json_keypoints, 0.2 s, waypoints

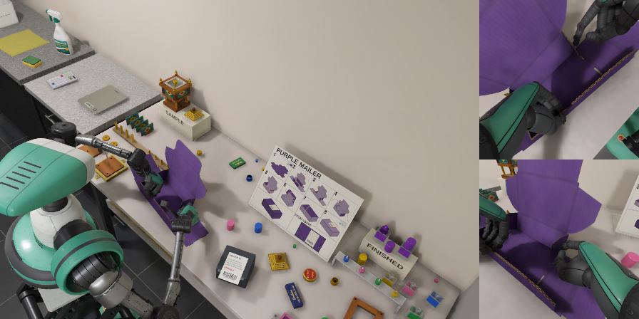R 442 -14 892, -14 52 -84, 96 27 0, 0, tips 33 78 94, 28 110 121, 5 40 64, -10 38 59, -22 37 55. L 398 148 906, -37 3 -93, -92 13 37, 0, tips 15 -40 123, 19 -53 123, 4 -53 124, -12 -49 120, -27 -53 110. Base. Camera -49 -924 2267, 47 53 -71, 79 -62 5
{"right": {"points": [459.2, -76.6, 993.2, 432.6, -17.0, 892.1, 451.9, -11.7, 892.1], "thumb": [32.9, 78.1, 94.4], "index": [28.3, 110.0, 120.9], "middle": [5.4, 39.9, 63.9], "ring": [-9.5, 38.0, 58.8], "little": [-21.6, 37.3, 54.6]}, "left": {"points": [442.3, 143.6, 1016.9, 388.5, 149.1, 909.4, 406.9, 146.4, 901.9], "thumb": [14.9, -40.5, 123.1], "index": [18.8, -53.4, 123.1], "middle": [3.7, -52.8, 123.6], "ring": [-11.9, -49.1, 120.4], "little": [-27.2, -53.4, 109.5]}, "base": [0.0, 0.0, 0.000]}

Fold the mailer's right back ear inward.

{"right": {"points": [463.4, -44.1, 992.8, 440.3, 8.8, 887.1, 459.7, 13.6, 887.2], "thumb": [32.8, 78.1, 94.6], "index": [29.7, 109.2, 121.1], "middle": [5.3, 39.9, 64.5], "ring": [-9.5, 38.1, 58.7], "little": [-21.6, 37.3, 55.3]}, "left": {"points": [441.7, 144.4, 1009.8, 386.5, 150.1, 902.9, 404.8, 147.4, 895.2], "thumb": [17.0, -68.8, 109.0], "index": [19.9, -39.2, 116.8], "middle": [4.4, -45.8, 120.5], "ring": [-11.6, -47.5, 119.7], "little": [-27.0, -53.4, 109.5]}, "base": [0.1, 0.0, 0.000]}
